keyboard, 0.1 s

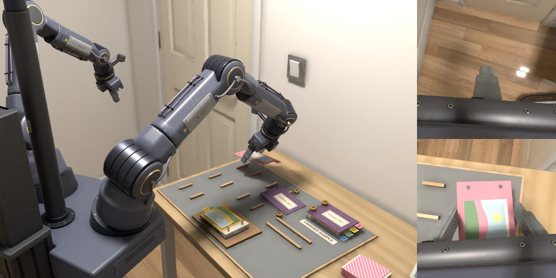R 143 725 1369, -38 85 38, 69 -2 72, 83. L -373 612 1640, 12 90 41, 70 21 -68, 0. Base. Camera 805, -1 44 90, 100 2 0

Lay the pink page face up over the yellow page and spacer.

R> a6 s14 q8 x6
